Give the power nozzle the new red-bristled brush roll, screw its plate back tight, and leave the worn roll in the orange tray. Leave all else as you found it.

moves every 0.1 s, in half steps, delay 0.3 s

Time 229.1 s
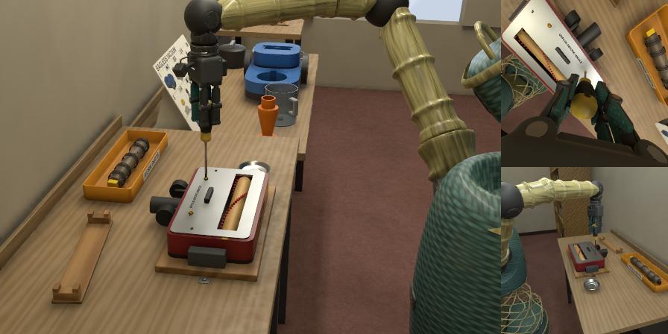C526 R478636590500600500484500599031e588577636

R496504498502608498500
R498504498502608498500e512448429
R498504500500608498500
R498504500500608498500
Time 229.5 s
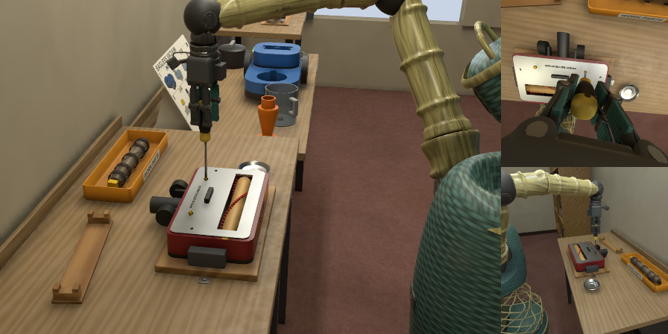C526 R477636590500600500552501586031e591567625

R498504500502608498500e506454412
R498504500502594498500
R498504500502554498500
hold
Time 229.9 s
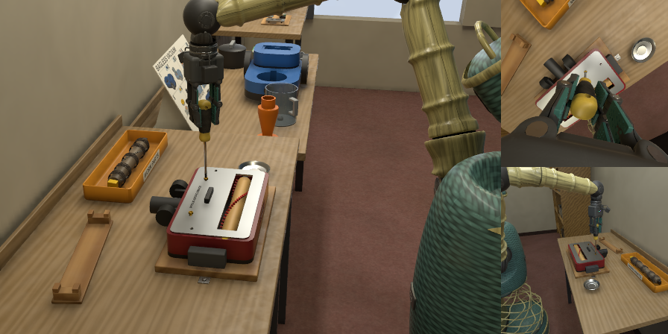C526 R477636590500600499599501512031e594557609

hold
hold
R500496498
R500488498502494500500e500508518
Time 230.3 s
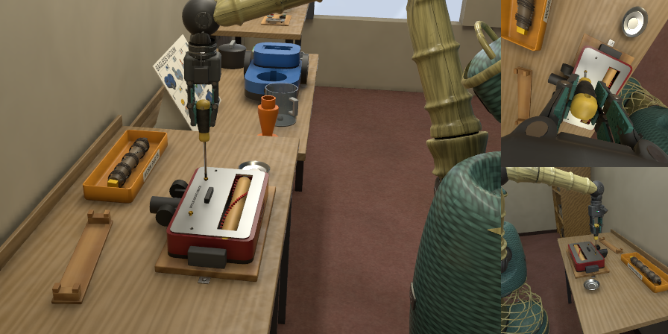C526 R477636590500600499600500496031e594555603

R500488498502470500500e497524552
R502494498500444500500
R500500500500432500500
R502498496500418500500
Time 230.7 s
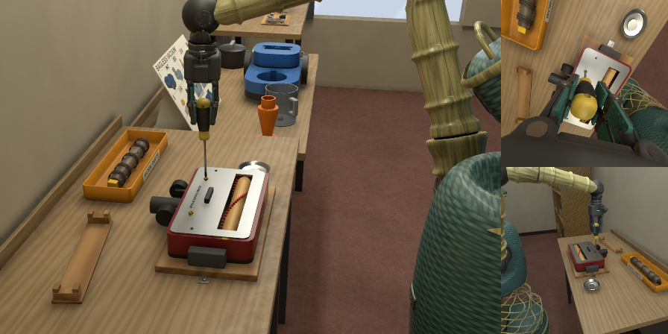C526 R477634590500600500600500506031e594557608

R502498496500400500500
R502500498498390500500
R504500500498386500500
R504498500498386500500
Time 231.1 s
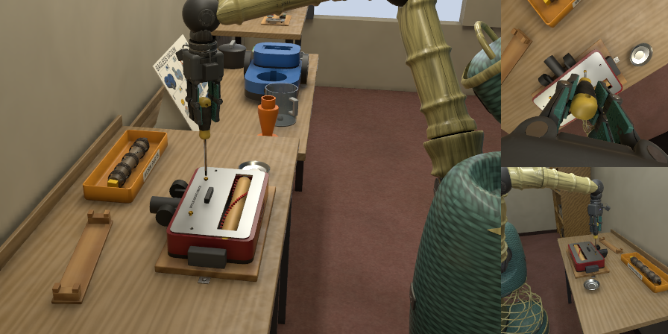C526 R477634590500600501570500571031e592565621

R504498498500386500500e484546551
R502500500500386500500
R502500500500388500500
R502500502498390500500
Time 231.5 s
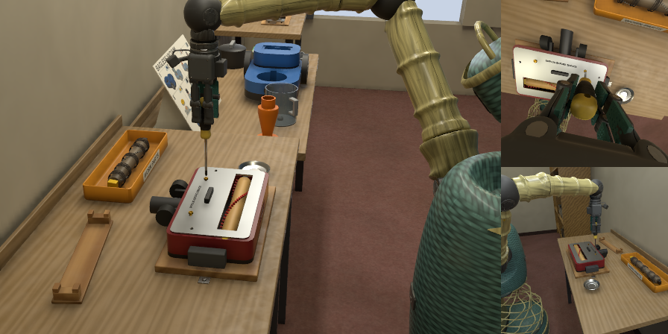C526 R478634590500600500503500600031e589576635

R502500502498388500500
R500500500500392500500
R500500500500392500500
R500500500500396500500e488526517
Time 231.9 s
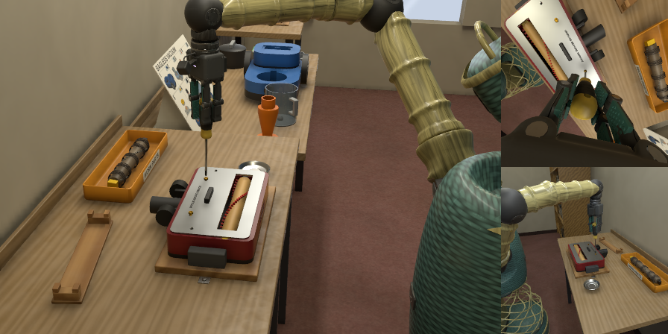C526 R478634590500600500420500561031e585586644

R500500502500404500500e495516510
R500498500500408500500
R498498500500404500500
R498500502500398500500
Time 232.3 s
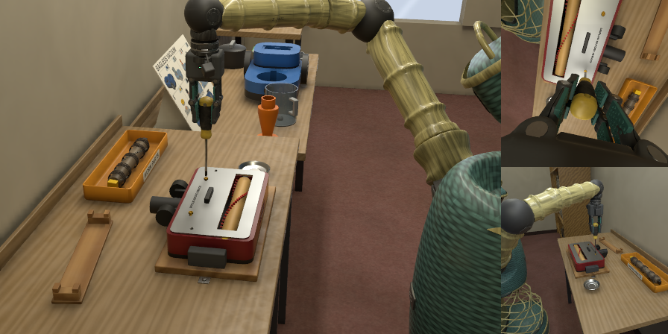C526 R478635591500600500400500498031e582592648

R498500502500394500500
R498498498500392500500
R496500498500392500500
R496504500498394500500
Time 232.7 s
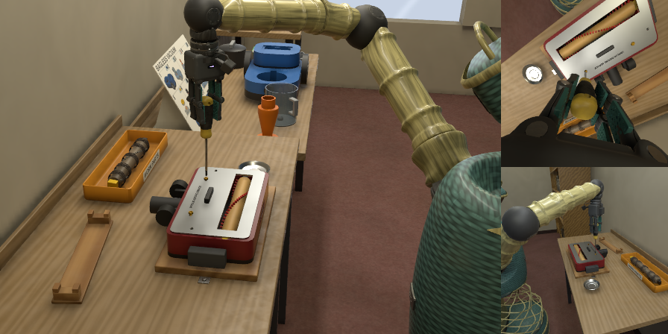C526 R478634591500600500437500422031e578599652

R498508500498422500500
R500512498500464500500
R502510496500508500500
R502504498500542500500
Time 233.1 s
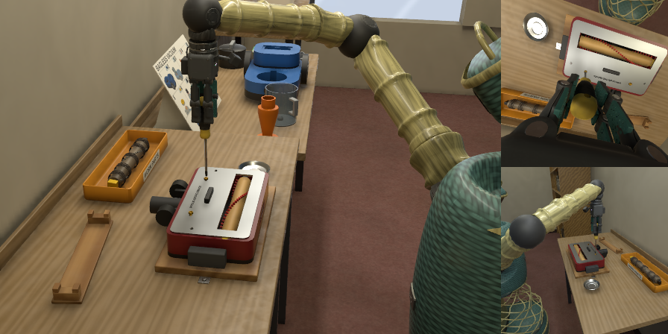C526 R477635591500600500494500400031e575606654

R502502500500572498500
R502504500500594498500
R504504498500606498500
R504504496502610498500
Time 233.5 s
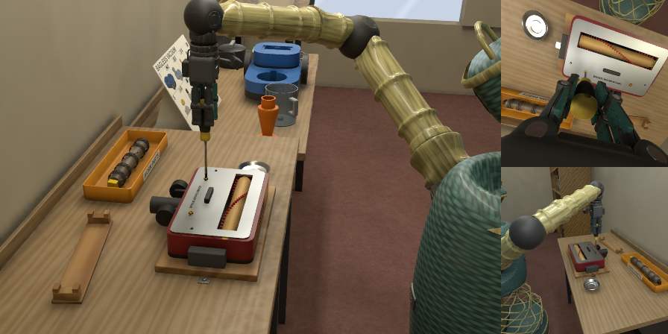C526 R477636591500600500460500408031e576604654

R502504496500610498500
R502504496500608498500
R502504496500606498500
R500504496500600498500e511474485
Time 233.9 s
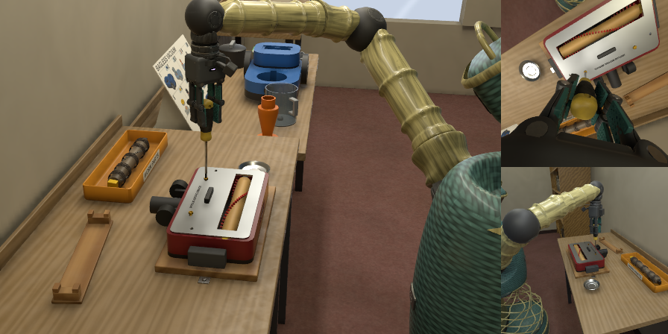C526 R478636591500600500406500466031e580598651

R500504496500594498500
R500504496500594498500
R500504496500600500500
R498504496500606498500
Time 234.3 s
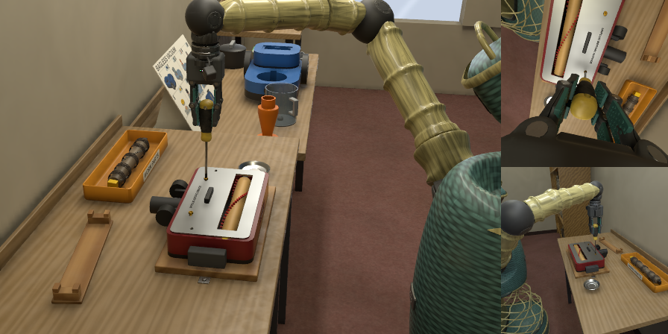C526 R478636590500600500407500538031e583591648

R498504496500610498500
R498504496500612498500
R498504496500614500500
R498504498500614498500
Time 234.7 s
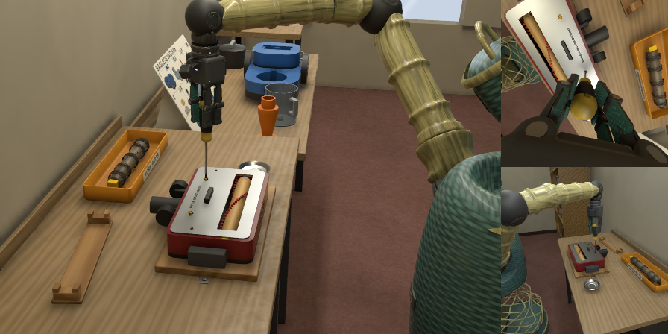C526 R478636590500600500453500588031e586583642

R496504498500616498500
R496504498502618498500
R496504498502620498500
R496504500502620498500
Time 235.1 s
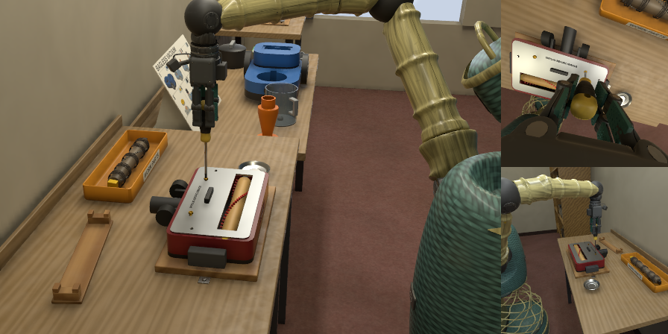C526 R477636590500600499536501593031e590573632

R498504502500620498500
R498504502500614500500
R498504500502574500500
R498504498502528498500
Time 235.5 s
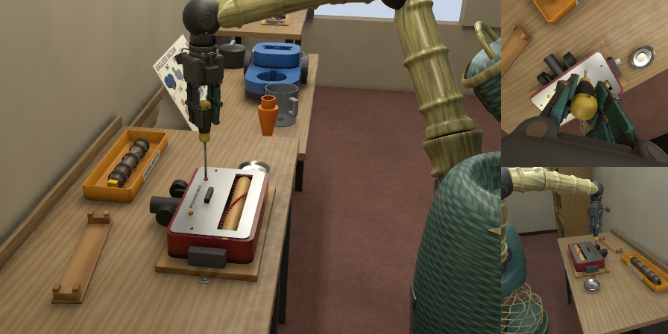C526 R477636590500600499596500530031e593562617

hold
R500504502500500500500
hold
R500496500
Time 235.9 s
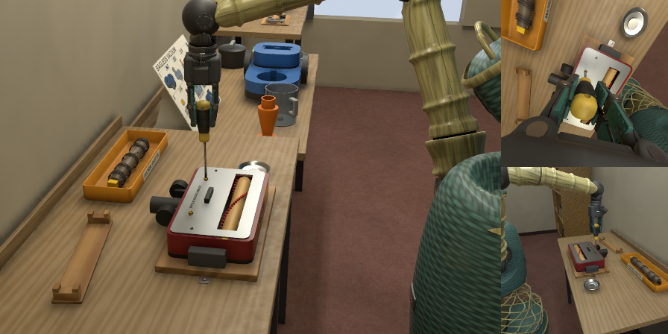C526 R477636590500600500600500497031e593558610

R500488500502496500500e499506514
R502488500502472500500e496524546
R502494498500446500500e491534559
R500500498498432500500
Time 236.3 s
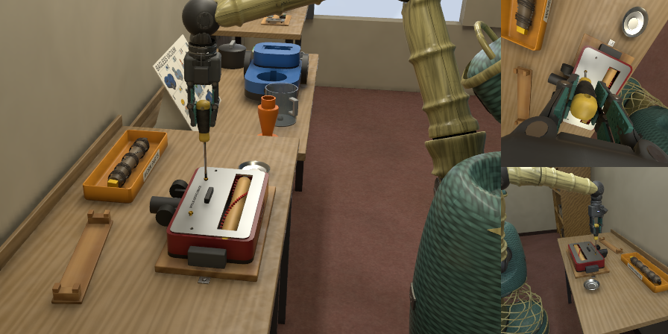C526 R477635590500600500600500498031e594559611

R500498496500416500500
R502496496500398500500
R504500498500388500500
R502502500498388500500
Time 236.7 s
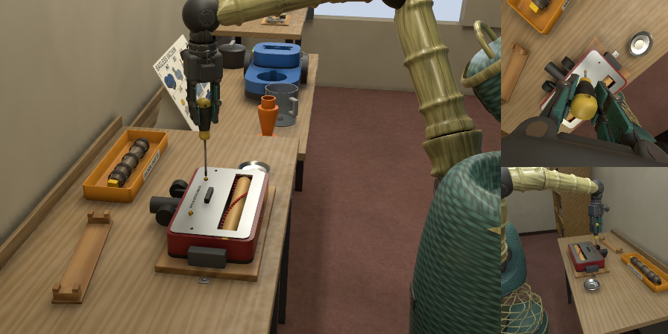C526 R477635590500600500589500546031e592566624

R504500498498386500500
R504498498500386500500
R502498500500388500500
R502500500500390500500
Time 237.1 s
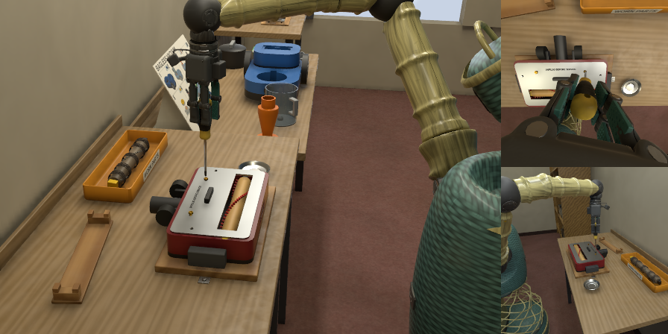C526 R478635590500600500524500597031e588578637

R502500502500392500500
R502500502500394500500
R502500500500398500500
R502500500500404500500e493518511
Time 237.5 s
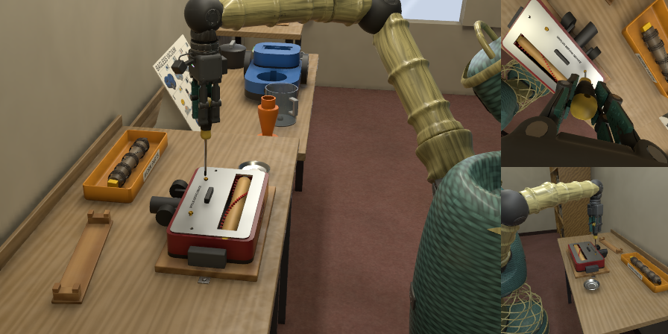C526 R478635590500600500436499577031e584588645

R500498500500410500500
R500498500500404500500
R498500502500396500500
R498500504498392500500
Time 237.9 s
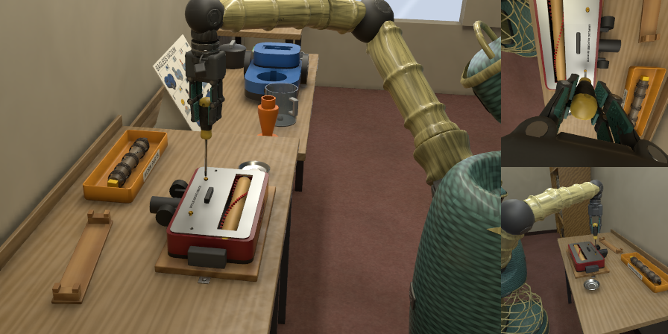C526 R478634590500600500403499524031e582593649

R498498500500392500500
R498500500500394500500
R498500500500394500500
R496500500500398500500
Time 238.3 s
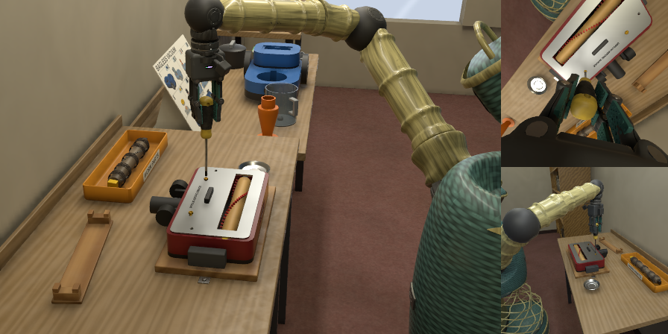C526 R478635591500600500415500447031e578600653

R498502498500396500500
R498506496500412500500
R498510498500454500500
R500510500500496500500
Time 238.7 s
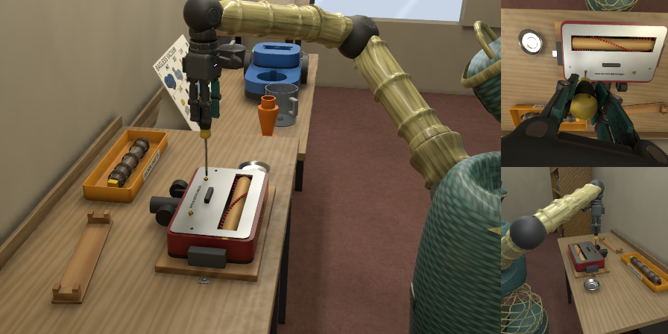C526 R477635591500600500486500401031e574607655

R502506500500534500500
R504504498500562500500
R504504498500586498500
R502504498500600498500
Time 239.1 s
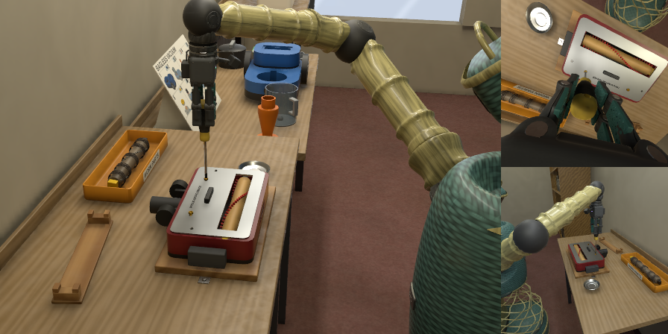C526 R477636591499600500487500401031e574608656

R502504498500604498500
R502504496500608498500
R502504496500610498500
R502504496500608498500
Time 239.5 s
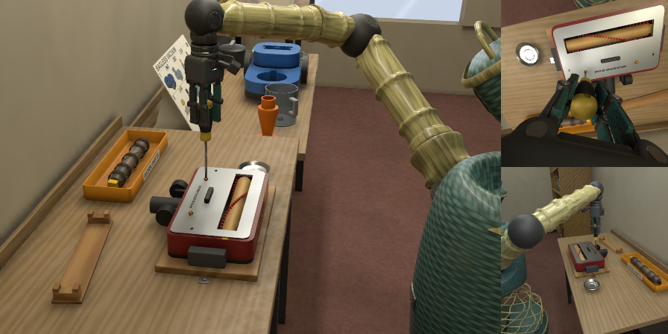C526 R478637591499600500426500433031e577603654

R502504496500604498500
R500504496500596500500
R500504496500592500500e509478487
R498504496500596498500
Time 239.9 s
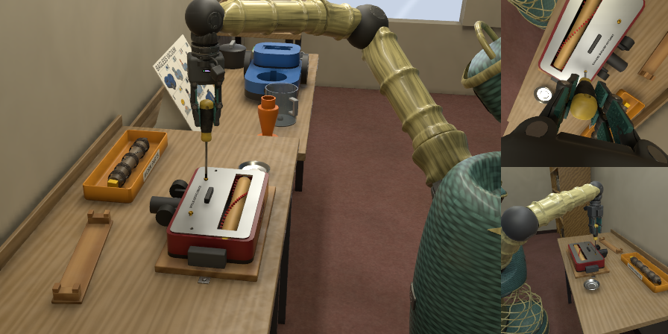C526 R478637591500600500401500515031e581596650

R498504496500604498500
R498504496500608500500
R498504496500608500500
R498504498500610500500
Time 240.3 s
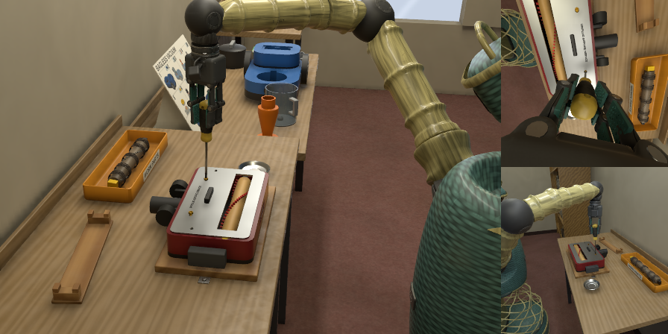C526 R478637590500600500430500571031e583590646

R496504496500612500500
R496504496502614500500
R496504498502614498500
R496504500500614498500
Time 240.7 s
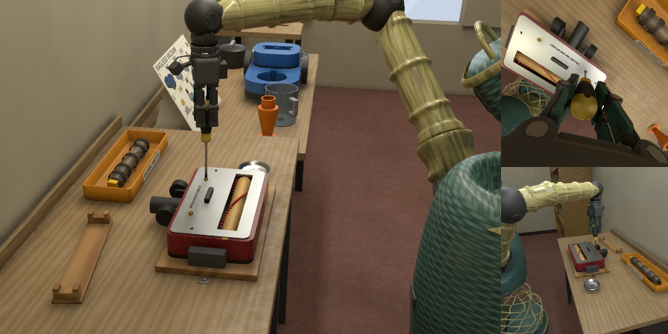C526 R478637590500600499504501600031e587581640

R496504502500616500500
R498504500502618500500
R496506500502620498500
R496506500502600498500
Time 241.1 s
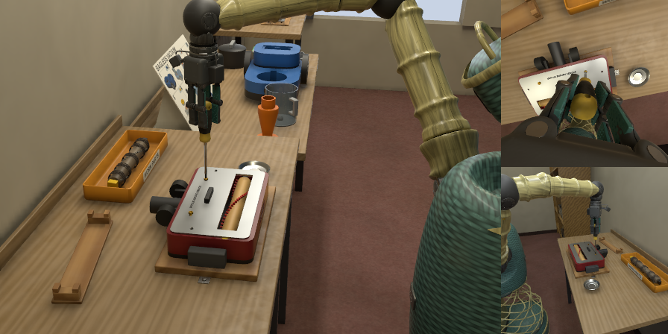C526 R477637590500600499579501561031e590570629

R498504502502554498500
hold
hold
hold
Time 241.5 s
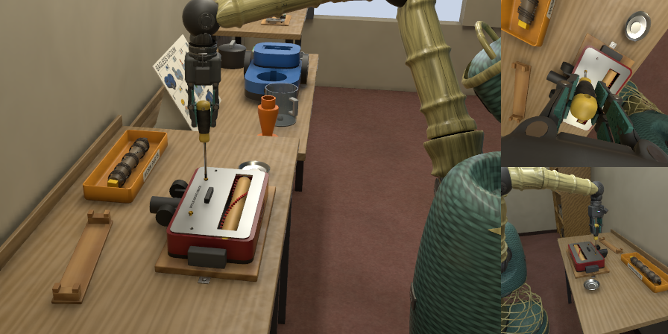C526 R477636590500600499600500496031e593562617

R500496498e497504506
R500488498502494500500e496514522
R500488498500468500500e492530545
R502494498500438500500e489538553
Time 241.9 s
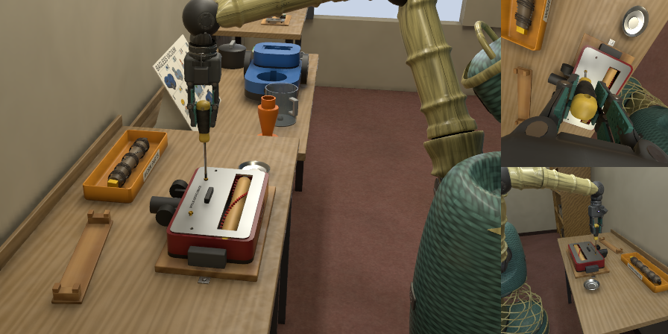C526 R477636590500600500600500497031e593562617

R502500498500424500500
R502498496500408500500
R504498496500394500500
R504500500498388500500
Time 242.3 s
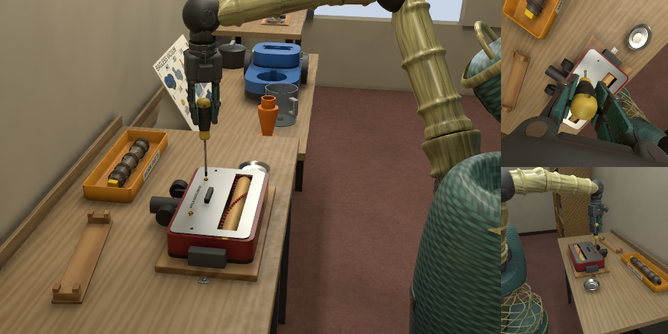C526 R477635590500600500594500534031e591569627

R504500500498388500500
R504498500500386500500
R502498500500386500500
R502500500500388500500
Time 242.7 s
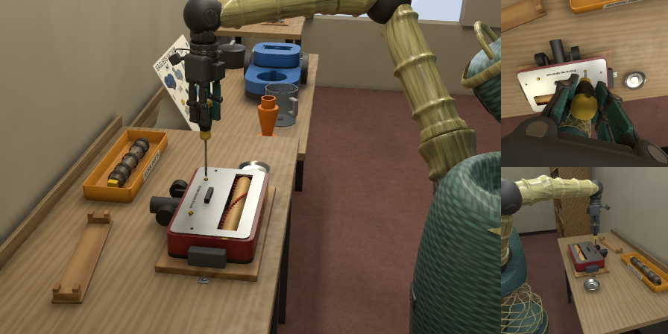C526 R478635590500600500539500592031e587580638

R502502502500390500500
R502500502500400500500
R502498500498408500500e490524517
R500500500500408500500e493516511
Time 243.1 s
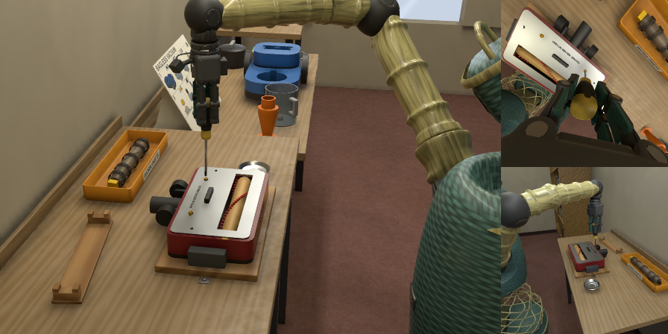C526 R478635590500600500448500586031e583589646

R500500500500402500500
R500500502500396500500
R498500504500394500500
R498498502500392500500
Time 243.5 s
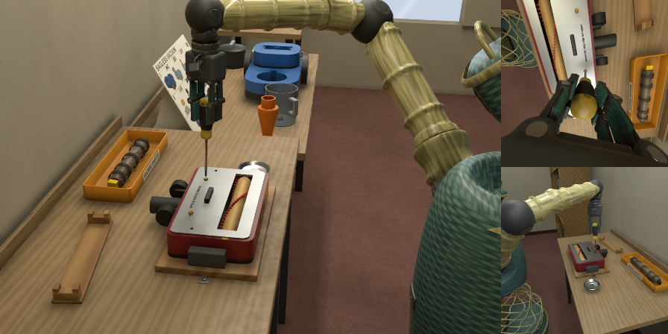C526 R478635590500600500408500539031e581595650

R498498498500392500500
R498500500500396500500
R496500500500396500500
R496500500500398500500
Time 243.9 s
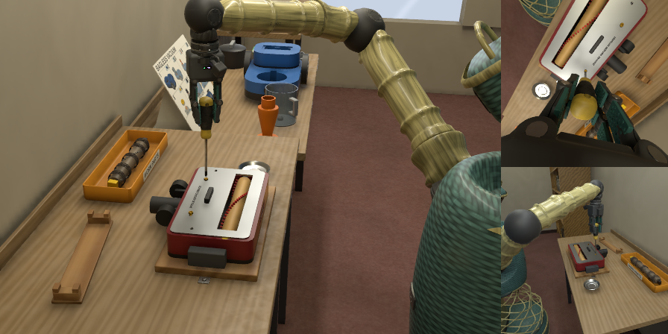C526 R478635591500600500413500451031e577602653

R498500498500396500500
R498502498500396500500
R498506498500420500500
R498510498498462500500
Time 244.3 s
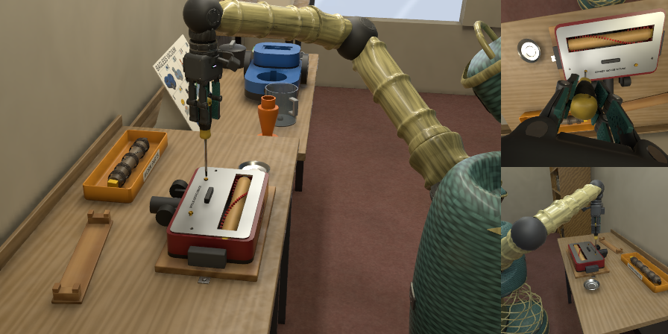C526 R477635591500600500472500404031e574607655

R500510498500506500500
R502506500500540500500
R502504498500568498500
R502504498500590498500
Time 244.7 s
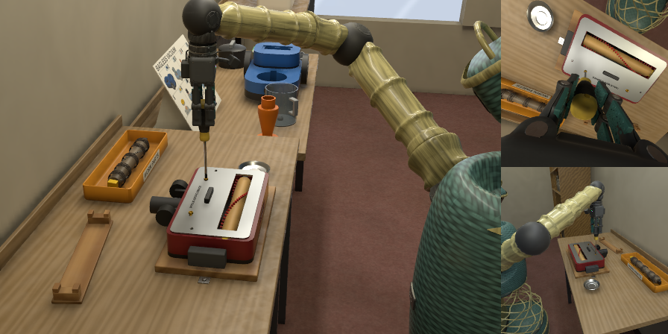C526 R477637591500600500494500400031e572610656

R504504498500600498500
R504504498500606498500
R504504498500606498500
R502504496500606498500
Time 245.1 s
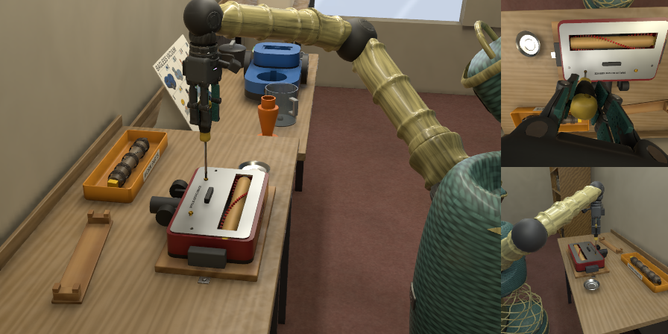C526 R477637591500600500438500421031e575606655

R502504496500608498500
R502504496500610498500
R502504496500610498500
R500504496500604498500
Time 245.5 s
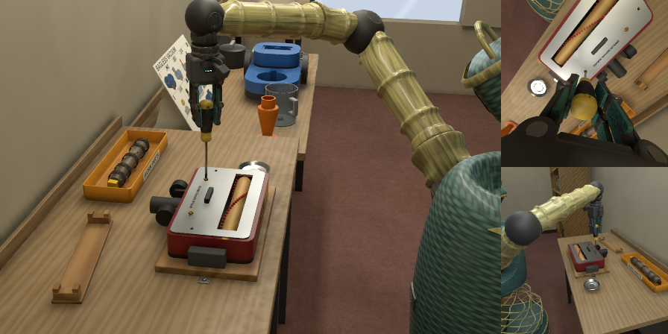C526 R478637591500600500401500489031e579600653

R500504496500596498500e507482489
R500504496500590498500
R500504496500596500500
R498504496500604500500
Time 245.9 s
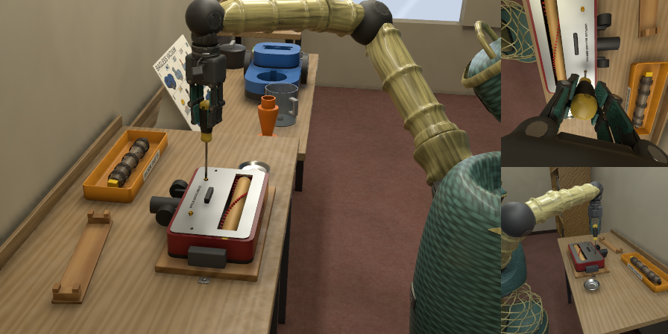C526 R478637590500600500421500562031e582594649

R498504496502608498500e512466475
R496504496500608498500
R496504498500610498500
R496504498500612498500
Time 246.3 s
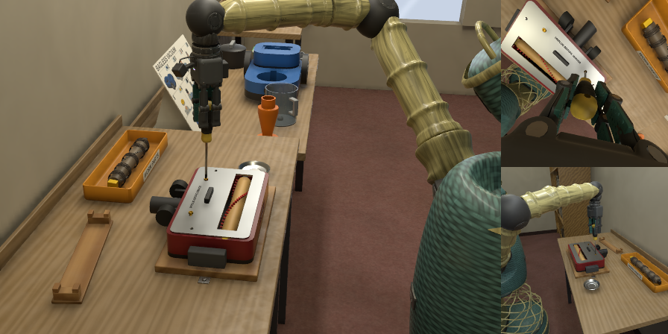C526 R478637590500600500495500600031e584587645

R496504498502614498500
R496504498502614498500
R498504500500616500500
R498506500500616500500
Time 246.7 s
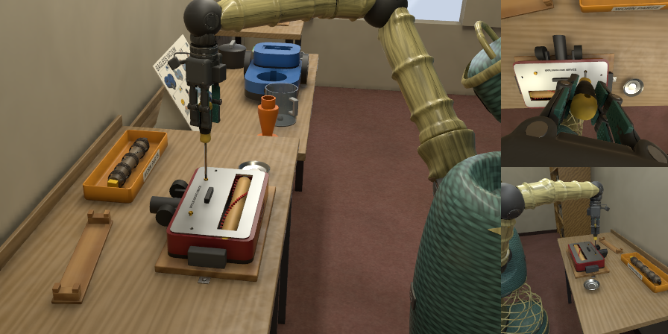C526 R477637589500600500563500577031e588578637

R498504502502602498500
R496504500502560498500
hold
hold
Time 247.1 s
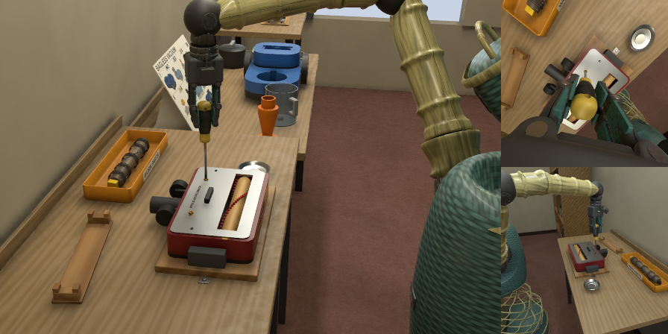C526 R477637590500600499600500500031e591567625

R500496502e499506508
R500488500502494500500e496516522
R502488498500466500500e490532541
R502492498500434500500e486538549
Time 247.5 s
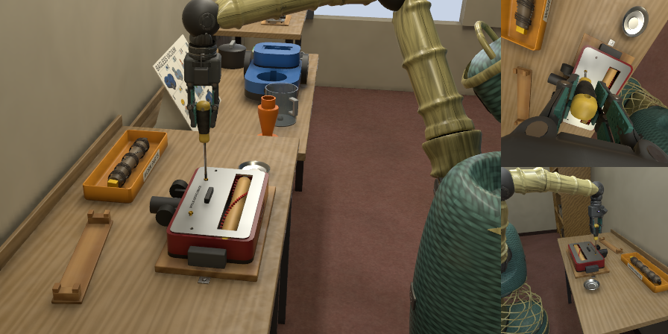C526 R477637590500600500600500497031e591567624

R502500498500416500500e484540547
R502500496500402500500
R504500496500392500500
R504498500498388500500
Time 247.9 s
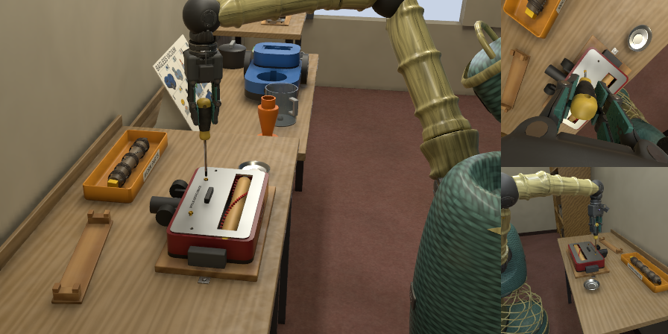C526 R477635590500600500593500538031e589574633

R504500500498388500500
R502500500500390500500
R502500500500392500500
R502498500500402500500
